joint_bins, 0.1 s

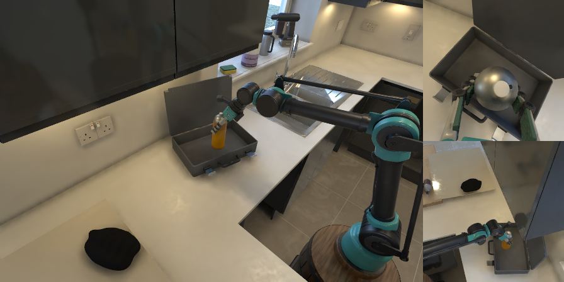R joints -9 20 97 0 62 0, 963 74 173, 47 7 -88, 15 -99 0, 62. Camera 378 796 864, 50 -58 -64, -72 -69 6

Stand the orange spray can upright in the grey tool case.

128 129 132 128 128 128 106
